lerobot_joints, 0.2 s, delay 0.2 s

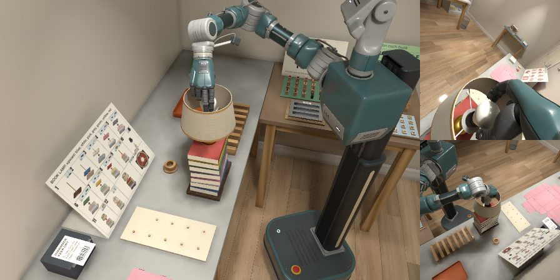R joints 117 54 -98 100 127 -69 -31, 495 -117 397, -1 0 -100, 25 97 0, 62, tips 15 8 124, 23 85 125, 7 85 125, -10 40 66, -21 39 60. Torso joints 715. Base. Camera 690 729 1054, -16 -70 -69, -97 24 -1
{"j1.pos": 117.0, "j2.pos": 54.4, "j3.pos": -98.5, "j4.pos": 100.0, "j5.pos": 126.5, "j6.pos": -69.0, "j7.pos": -31.2, "grip.pos": 64, "thumb_x.pos": 15.3, "thumb_y.pos": 8.4, "thumb_z.pos": 124.3, "index_x.pos": 23.1, "index_y.pos": 85.2, "index_z.pos": 125.2, "middle_x.pos": 6.7, "middle_y.pos": 85.3, "middle_z.pos": 125.3, "ring_x.pos": -9.7, "ring_y.pos": 39.9, "ring_z.pos": 65.8, "little_x.pos": -21.3, "little_y.pos": 38.8, "little_z.pos": 59.5, "t1.pos": 714.6, "forward.pos": 0.0, "left.pos": 0.0, "turn_left.pos": 0.0}

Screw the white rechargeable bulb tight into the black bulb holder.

{"j1.pos": 108.6, "j2.pos": 40.4, "j3.pos": -92.0, "j4.pos": 78.8, "j5.pos": 139.7, "j6.pos": -99.5, "j7.pos": -80.3, "grip.pos": 64, "thumb_x.pos": 15.2, "thumb_y.pos": 8.6, "thumb_z.pos": 124.3, "index_x.pos": 23.1, "index_y.pos": 85.1, "index_z.pos": 125.2, "middle_x.pos": 6.7, "middle_y.pos": 85.6, "middle_z.pos": 125.3, "ring_x.pos": -9.8, "ring_y.pos": 40.5, "ring_z.pos": 65.3, "little_x.pos": -20.7, "little_y.pos": 38.9, "little_z.pos": 59.2, "t1.pos": 713.4, "forward.pos": 0.0, "left.pos": -0.1, "turn_left.pos": 0.0}
